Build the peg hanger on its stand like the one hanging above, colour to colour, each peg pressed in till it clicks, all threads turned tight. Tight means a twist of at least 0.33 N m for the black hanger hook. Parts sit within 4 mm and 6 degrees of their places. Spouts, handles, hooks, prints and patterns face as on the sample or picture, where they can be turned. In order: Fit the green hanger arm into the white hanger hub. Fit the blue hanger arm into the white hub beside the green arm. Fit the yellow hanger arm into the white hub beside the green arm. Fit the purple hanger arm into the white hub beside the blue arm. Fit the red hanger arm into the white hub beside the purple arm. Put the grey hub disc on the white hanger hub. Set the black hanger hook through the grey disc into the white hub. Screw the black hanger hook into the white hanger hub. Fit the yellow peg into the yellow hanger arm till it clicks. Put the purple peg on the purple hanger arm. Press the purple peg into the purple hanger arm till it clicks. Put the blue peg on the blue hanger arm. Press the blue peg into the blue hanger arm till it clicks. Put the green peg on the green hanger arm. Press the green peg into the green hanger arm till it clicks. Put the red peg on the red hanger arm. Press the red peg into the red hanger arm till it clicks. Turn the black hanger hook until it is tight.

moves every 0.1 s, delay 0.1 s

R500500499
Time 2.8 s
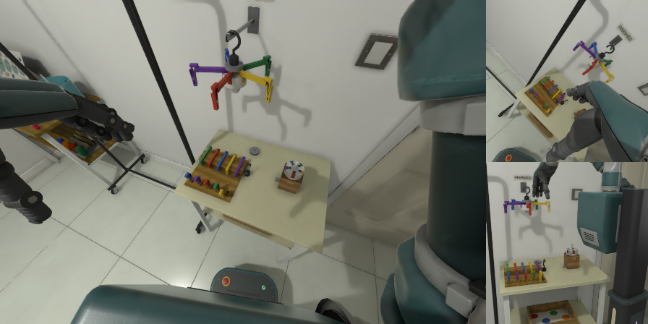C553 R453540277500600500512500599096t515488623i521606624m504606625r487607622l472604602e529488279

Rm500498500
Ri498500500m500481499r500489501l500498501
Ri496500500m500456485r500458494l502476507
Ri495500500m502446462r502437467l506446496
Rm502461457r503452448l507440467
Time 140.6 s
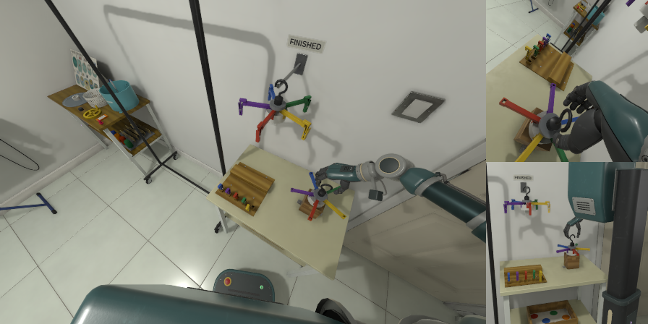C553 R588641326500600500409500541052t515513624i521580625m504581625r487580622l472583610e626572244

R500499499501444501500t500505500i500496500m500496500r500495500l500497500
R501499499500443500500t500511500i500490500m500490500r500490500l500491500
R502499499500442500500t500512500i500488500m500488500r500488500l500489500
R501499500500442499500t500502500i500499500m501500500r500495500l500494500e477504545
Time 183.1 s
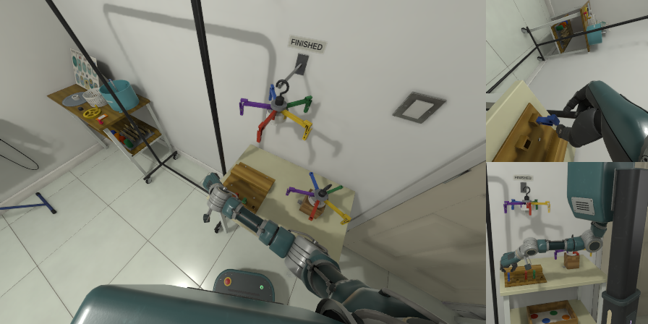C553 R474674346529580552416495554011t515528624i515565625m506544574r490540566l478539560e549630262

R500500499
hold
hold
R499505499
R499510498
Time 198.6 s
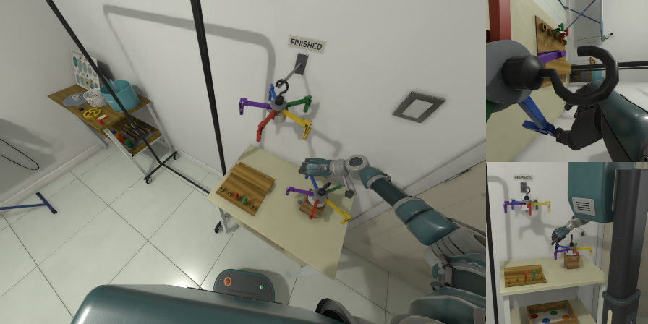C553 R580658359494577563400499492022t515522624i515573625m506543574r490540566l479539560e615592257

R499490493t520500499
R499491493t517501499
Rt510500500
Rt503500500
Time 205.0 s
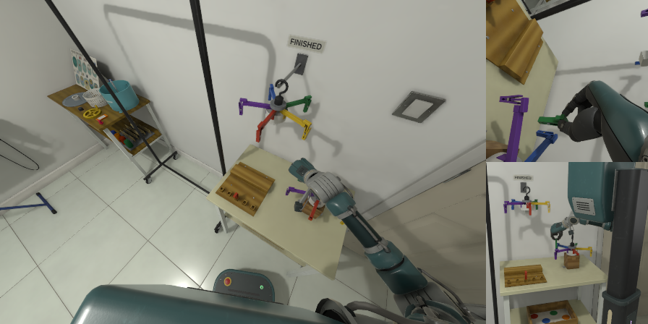C553 R571644344543580540436496576000t515537624i516558625m506545563r490543556l478541551e606611234

R555490505500508500500
R556492504500509499500
R556494502500509499500
R555499498500510499500
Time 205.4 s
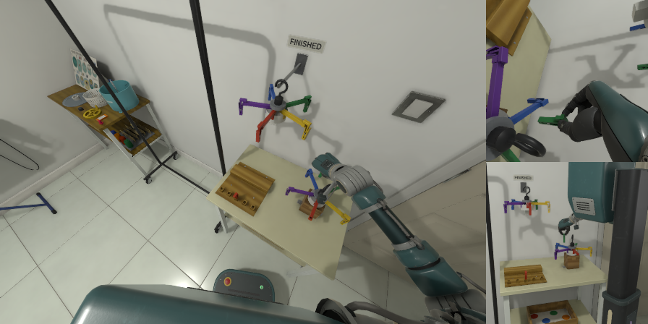C553 R594640346548580535445496583000t515537624i516558625m506545563r490543556l478541551e613603232

R554505493500511499500
R543516488499512500500
R527529484499511500500
R510534484500509499500
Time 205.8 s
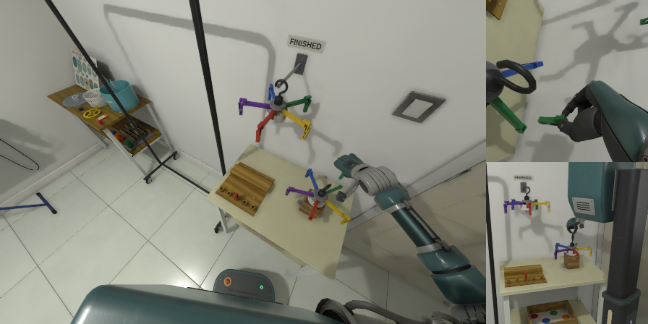C553 R614644343552581527458497591000t515537624i516558625m506545563r490543556l478541551e615601227

R500526489
R496514495500501500500
R497506499500500500500
hold
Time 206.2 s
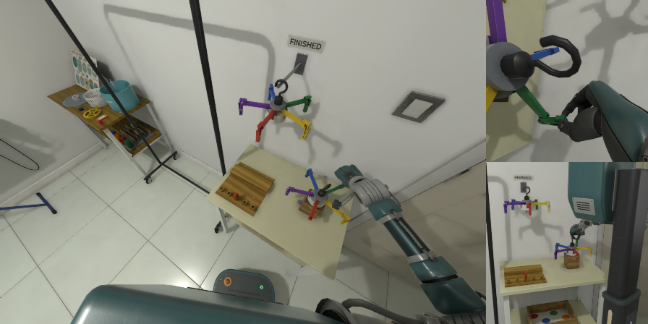C553 R616654340554581524463497593000t515537624i516558625m506545563r490543556l478541551e612605225

hold
hold
R498500498
R498501497501499501500
R497502495502498501500
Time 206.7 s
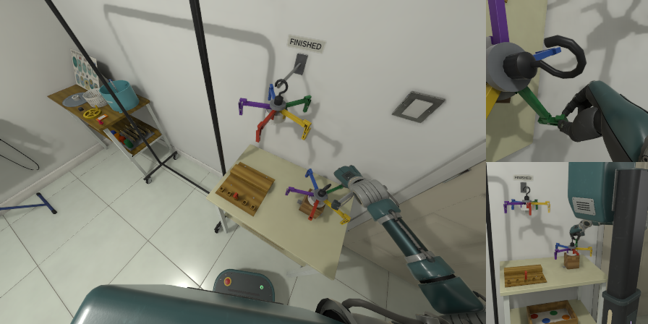C553 R615654340554581524463497593000t515537624i516558625m506545563r490543556l478541551e612605225

R497502494503498502500
R497502495
R498502497
R498502499
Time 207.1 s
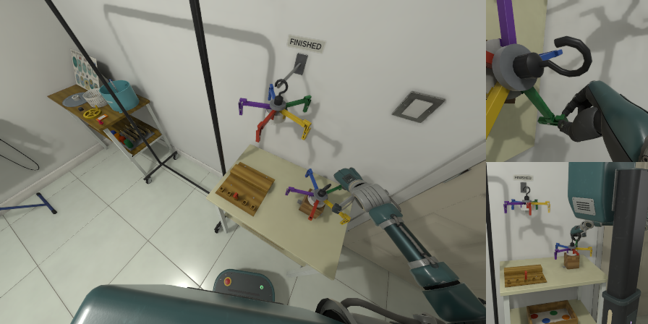C553 R615655338552581528461493592000t515537624i516558625m506545563r490543556l478541551e612605222

R499502500
R499503499
R499504499
R499506499
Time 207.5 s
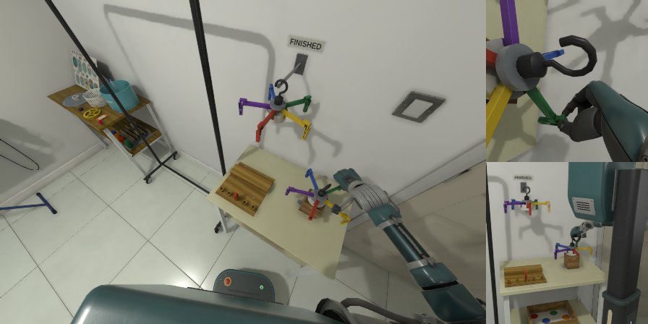C553 R615657338552581527461493592000t515537624i516558625m506545563r490543556l478541551e611606222

R499505499
hold
hold
hold
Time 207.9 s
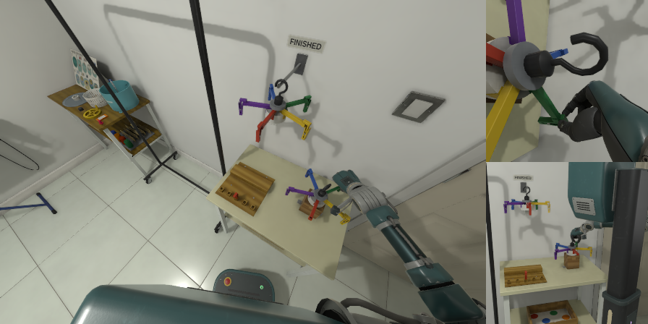C553 R615659338552581527461493592000t515537624i516558625m506545563r490543556l478541551e611606222

Rt501508498i501493498
Rt500502500i500498500
Rt500499500i500501500
Rt500499500i500501500
Rt500498499i500502499
Rt500498500i499502500
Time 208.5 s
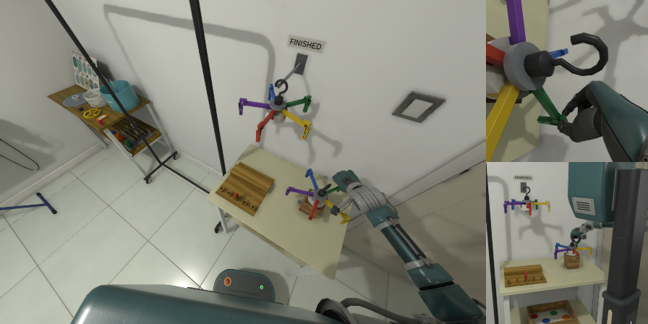C553 R615658338552581527461493592003t515535625i516560625m506545563r490543556l478541551e611606222

Rt500493500i499507500m500500502r500499502l500499502
Rt500488500i499512500m500499505r500496503l501497503
Rt500488500i500510500m500499503r500499505l500499505
Rm500499506r500499503l500499503
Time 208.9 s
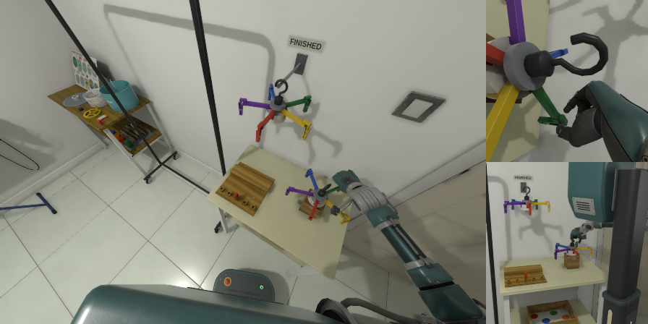C553 R615658338552581527461493592019t515524625i515571625m506544567r490541559l478539554e611606222

Rm500500506r500501505
Rm500500506l501500502
Rm500500502
Rm500500501r500500502
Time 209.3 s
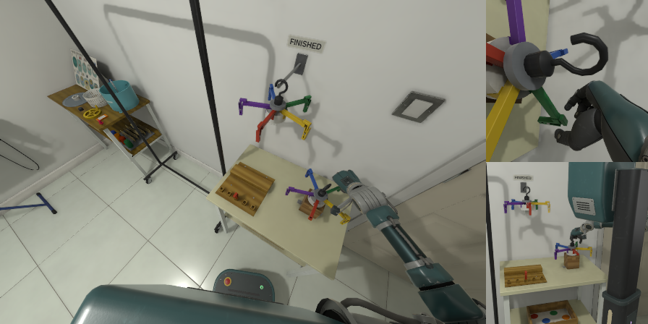C553 R615658338552581527461493592023t515520625i515573625m506543573r490541564l479539558e611606222

Rm500500501l500500502
R499498500r500499501
R499495500r500499501
R498487499
R497483501
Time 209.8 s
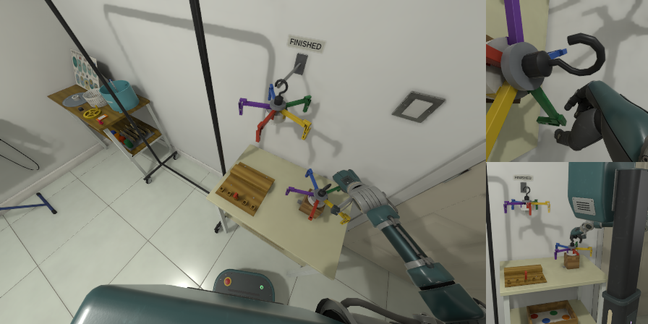C553 R615656338552581528461493592023t515520625i515573625m506543574r490540566l478539559e612606222

R495488508
R492495515500501499500
R492500516499501499500
R493500513
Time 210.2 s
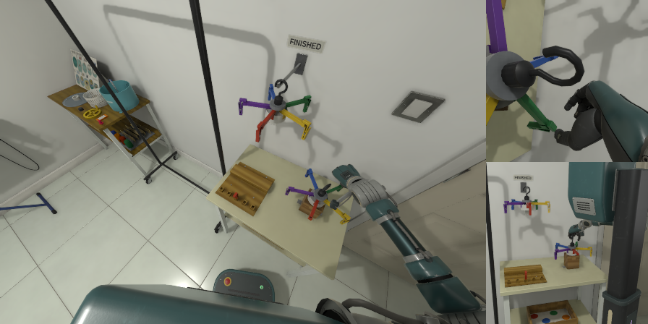C553 R612653343552581527462494592023t515520625i515573625m506543574r490540566l478539559e610607227

R496500506
R497499501
hold
hold
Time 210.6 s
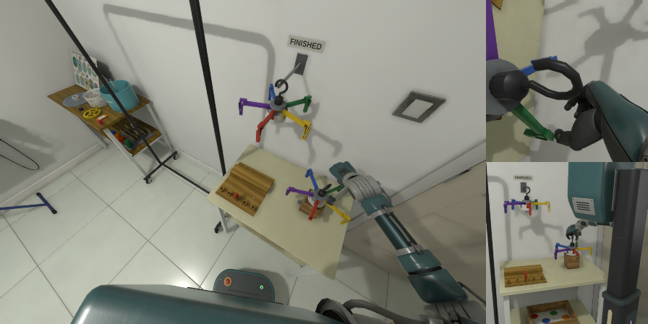C553 R612654345553581526462494592023t515520625i515573625m506543574r490540566l478539559e610608229

hold
R499501499
R499503498501500500500
R500505498
R500505499
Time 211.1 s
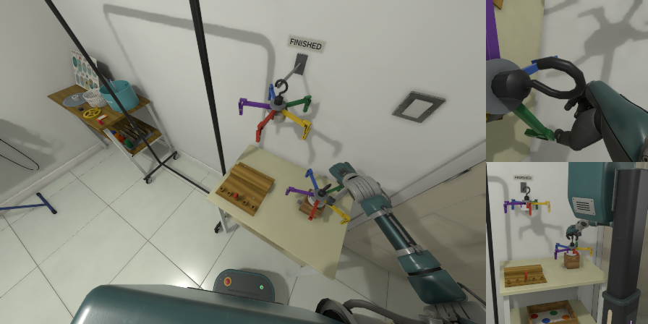C553 R612655345552581527462494592023t515520625i515573626m506543574r490540566l478539559e609609228

R500505500
R500505500
R499506499
R499506499
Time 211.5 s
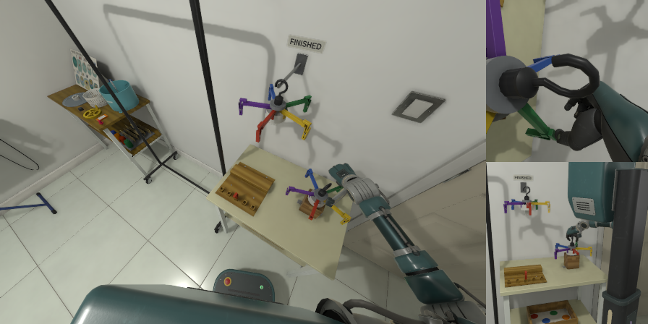C553 R612657345553581527462494592023t514520625i515573625m506543574r490540566l478539559e609609229

R499507498500499500500t502501500
R499508499
R500510499500500500500t505501500
R500511499
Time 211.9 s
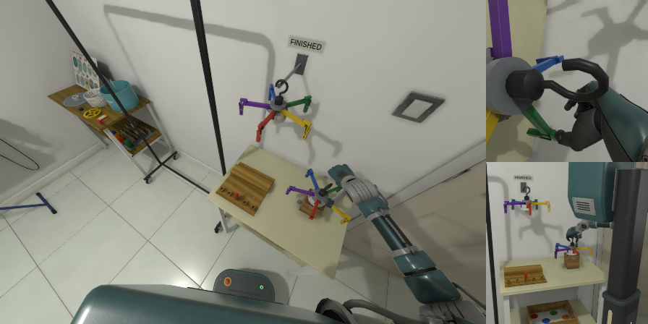C553 R612658345553580528461494592023t510520624i515573625m506543574r490540566l478539559e609610229

R501513499t508501500
R501514500
R500514499t512501501
R500515499t514500502
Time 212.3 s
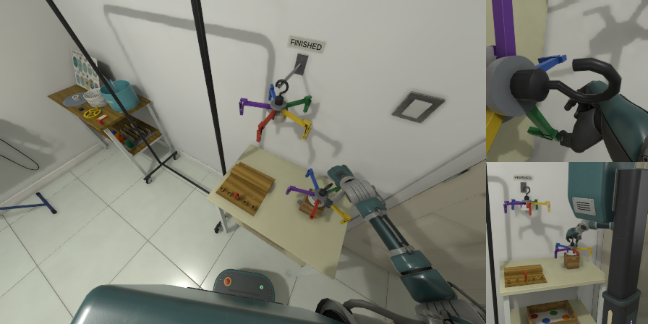C553 R613659346554580528461494592022t506521623i515573626m506543574r490540566l478539559e608611230

R500517498t517500502
R500519498t519500502
R500520498t522501501
R501522498t525501501
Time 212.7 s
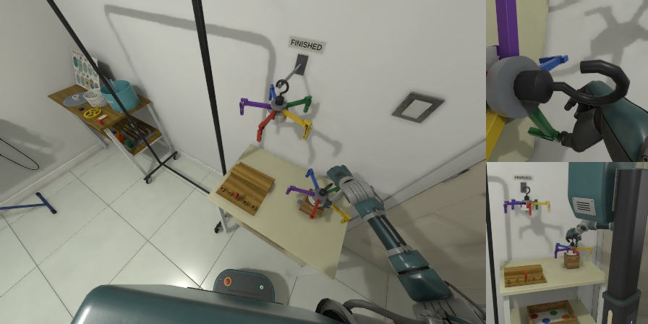C553 R613660347555579528461494592022t504521623i515573625m506543574r490540566l478539559e608612231

R501524498t527501501
R501526498t529501501
R501502502500500500500t531502501
hold
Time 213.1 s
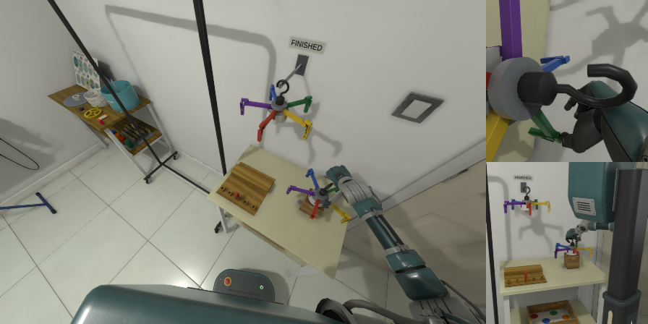C553 R614660347557578527462496592022t505521623i515573626m506543574r490540566l478539559e608612232

Rt531502500
hold
R496510498t523505498
hold
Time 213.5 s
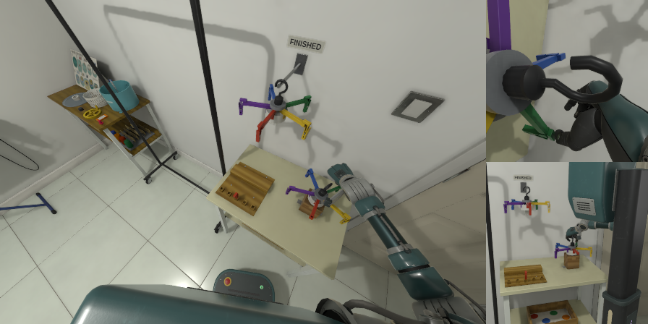C553 R613658347557577528461496592024t515520624i515573625m506543574r490540566l478539559e607611231

R496509498
R495499497
R494490497t521505499
R494490497
Rt511503499
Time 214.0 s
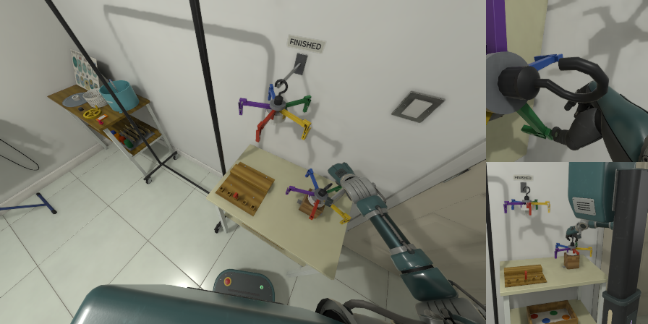C553 R612655346556578528461495592021t528522624i515573626m506543574r490540566l478539559e608610229

Rt499500500
Rt485497501
R499499499t482497501
hold
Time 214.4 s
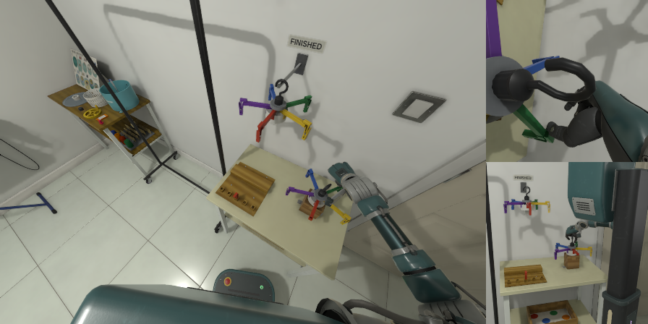C553 R612655346555578528461494592021t525523624i515573626m506543574r490540566l478539559e608610229

Rt494498500
R498497500500499500500t497500500
R495493500500497500500
R490488502500492501500t499500500
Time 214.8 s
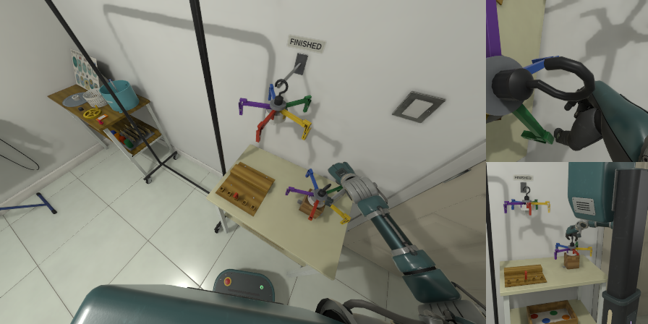C553 R612654346555579528461494592022t515521624i515573626m506543574r490540566l478539559e609609229

R481486505499486501500
R473486508499482501500
R468491508499480501500
R467494507500479502500
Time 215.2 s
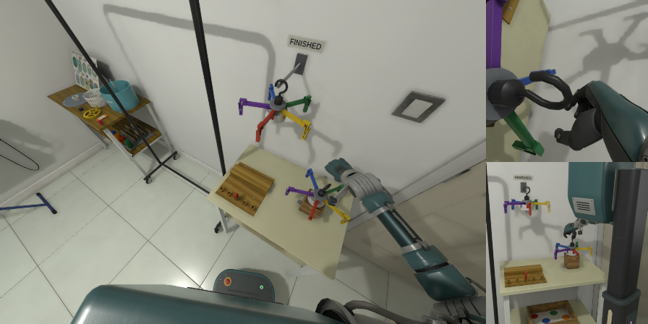C553 R603649349548579538444495582022t515521624i515573626m506543574r490540566l478539559e614602232

R466497505500479502500
R466499503499480502500
R466501502499480501500
R466503501499479501500
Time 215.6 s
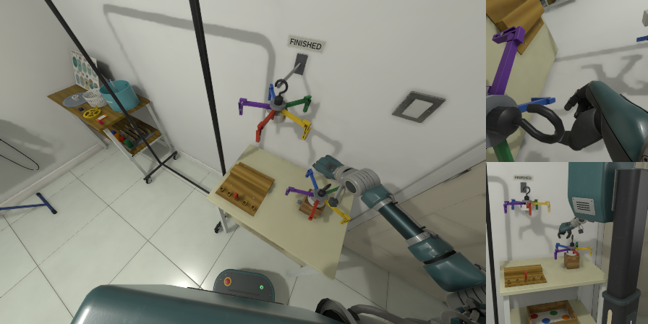C553 R589648351534581549423494563022t515521624i515573626m506543574r490540566l478539559e617596237

R466504499499479501500
R467505497499479501500
R466506496499479502500
R466507495498479501500
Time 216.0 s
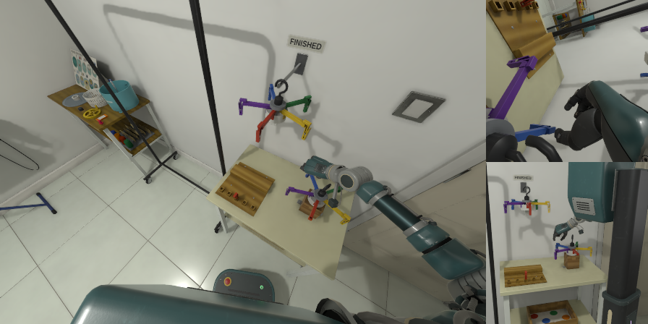C553 R576651351518581555408495539022t515521624i515573626m506543574r490540566l478539559e618594243

R465507494498480501500
R464508493499480501500
R464508493499479501500
R465508492499479500500
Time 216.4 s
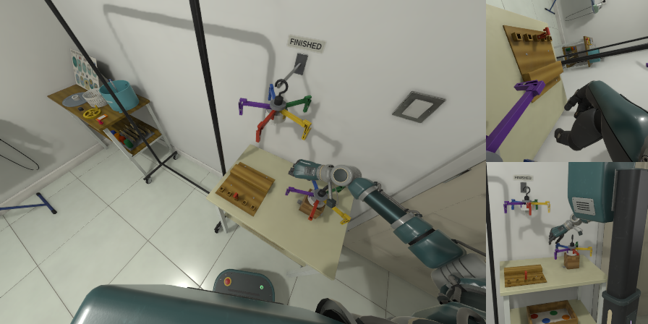C553 R562654349502583556401494512022t515521624i515573626m506543574r490540566l478539559e614598248

R464509491499480500500
R462510490498480500500
R461510490498479500500
R461509491499479500500
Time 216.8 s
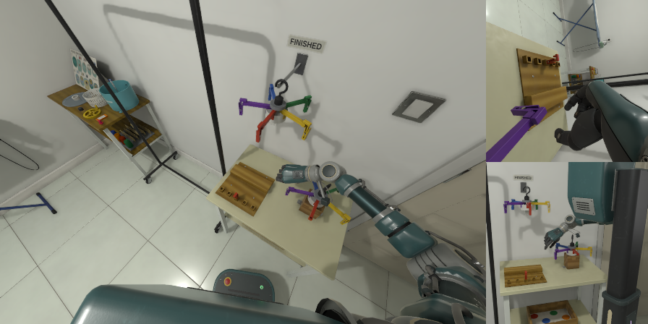C553 R547658346486584553402494483022t515521624i515573626m506543574r490540566l478539559e607603255

R460510490499480500500
R458509489499480500500
R456510489499480500500
R455510490499480499500
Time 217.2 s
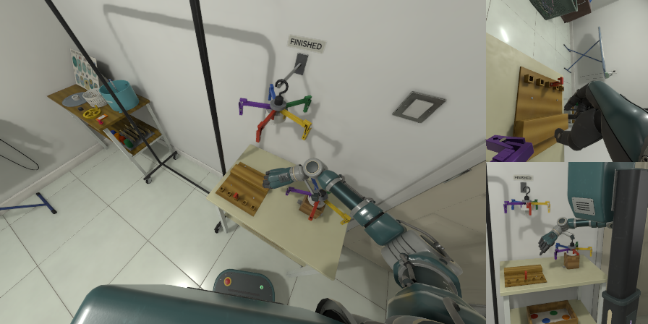C553 R530662342472584546410494456022t515521624i515573626m506543574r490540566l478539559e599608262

R454510491499480499500
R453510491498480499500
R453510492499480499500
R455510493499480499500e463501529
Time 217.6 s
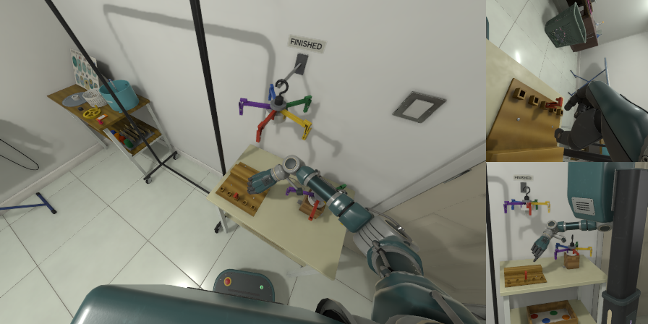C553 R512666337461585535426494433022t515521624i515573626m506543574r490540566l478539559e586611273

R460512494499481499500
R469512496499484499500
R481511497500489500500
R491507498500494500500
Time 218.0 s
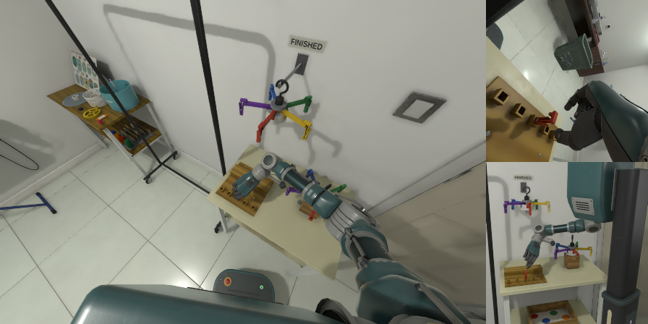C553 R497671335455586523445494417022t515521624i515573626m506543574r490540566l478539559e573611281

hold
hold
hold
hold
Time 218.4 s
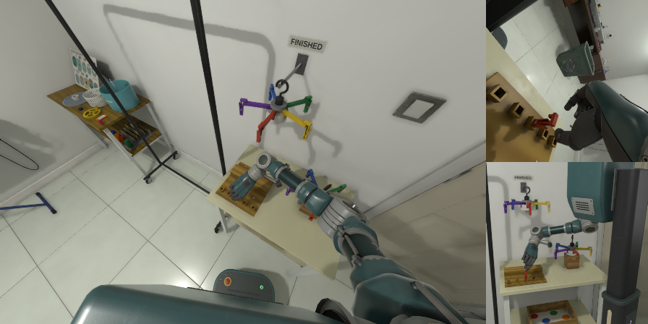C553 R496673335454586522447494415022t515521624i515573626m506543574r490540566l478539559e571612282

hold
R499500500
hold
R499500500
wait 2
R499505499
R499511499
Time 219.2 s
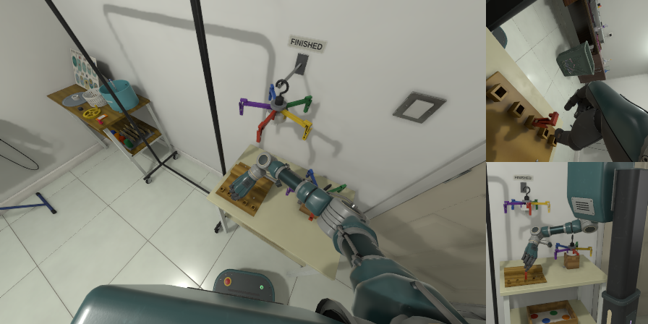C553 R496673335454586522447494415022t515521624i515573626m506543574r490540566l478539559e571612282

R498512499
R498509499501500499500t500503500i500497500
R498505499t500505500i500495500
R500503499t500505500i500495500
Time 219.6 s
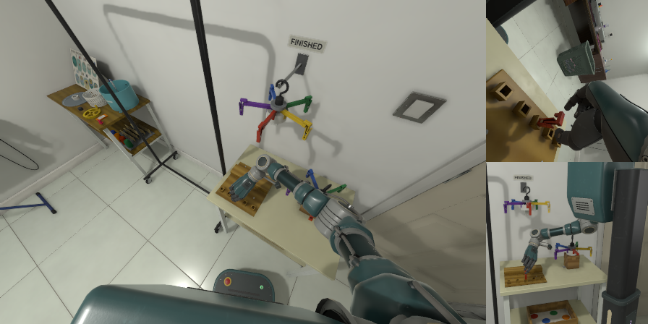C553 R496677335455586522447495415020t515523624i515571626m506543574r490540566l478539559e569613282

R500501499500500500500t500504500i500495500
Rt500504500i500495500
Rt500504500i500494500
Rt500501500i500498500
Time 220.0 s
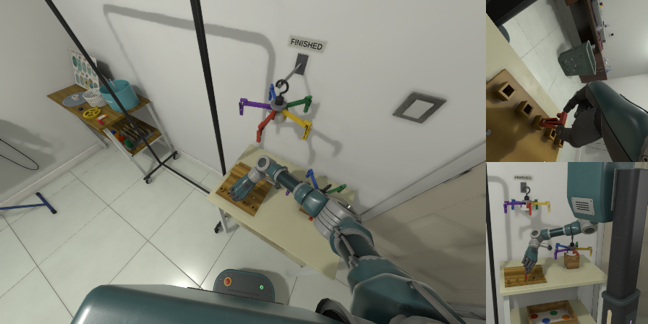C553 R496678335455586522447494415012t515527625i515566626m506543574r490540566l478539559e569613282

Rt500505498i500495498m500500499r500500499
Rt501509497i501491497m500500497r500500497l501500498
Rt501512497i502489497
R499493500m500500497r500500497l501501497
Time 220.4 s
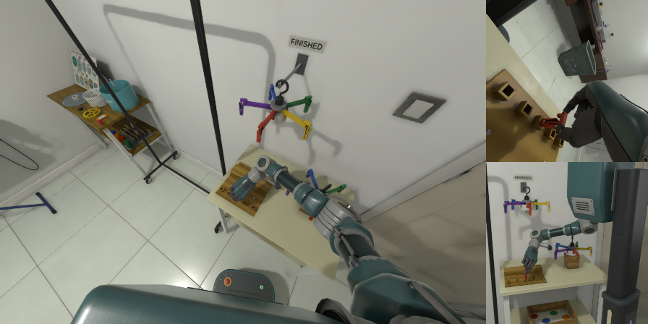C553 R496678335455586522447494415011t515528624i515564625m507543572r490540564l479539558e569613282

R499482500m500500497r500500497
R500477499500501500500i501489497m500500497r500500497l500500498
R501482497500503500500m500500497r500500497l500500498
R502490497500504500500
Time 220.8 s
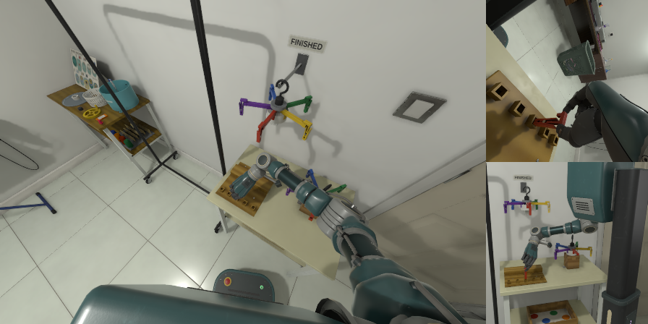C553 R496671335455586523447494416010t515529624i515565625m507544569r490540561l479540555e573612281

Rm500500497r500501497l500501498
hold
Rm500500497l500501498
Rm500501498r499501498l500501498
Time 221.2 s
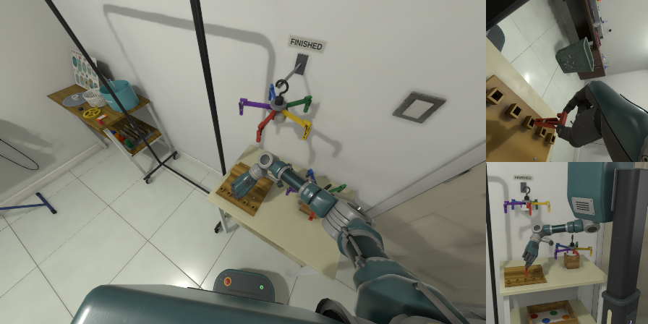C553 R497670335455586524444494417010t515529624i515564625m507544565r490541558l479541553e574612280

R499499498500501500500
R504495496500508500500
R508492493500515500500e525501483
R512490491500519500500
